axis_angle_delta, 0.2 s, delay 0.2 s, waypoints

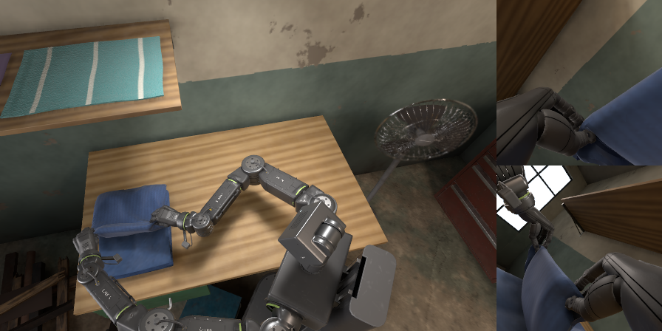R 617 41 171, 68 13 -72, 71 13 70, 1, tips 15 32 104, 17 48 107, 1 42 107, -11 39 103, -23 40 92. L 787 179 171, 53 -37 -76, -63 44 -65, 1, tips 19 -31 104, 17 -45 106, 7 -42 107, -11 -38 102, -23 -40 92. Base. Camera 120 321 1202, 23 -53 -82, -90 -43 2

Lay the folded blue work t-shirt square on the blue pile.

right position: -1.9 2.9 -1.6; rotation: -0.05 0.59 -0.81 7.0; gripper: 0.0; thumb: 0.2 3.1 -1.6; index: -0.1 -2.1 -1.0; middle: 0.4 -1.3 -0.7; ring: 0.0 -0.1 0.0; little: 0.0 0.0 0.0
left position: -1.2 1.7 -1.4; rotation: 0.33 0.45 -0.83 2.5; gripper: 0.0; thumb: -0.2 -3.0 -1.6; index: 0.0 1.8 -0.8; middle: -0.3 1.1 -0.6; ring: 0.0 -0.1 0.0; little: 0.1 0.0 0.0
base: 0.0 0.0 0.0
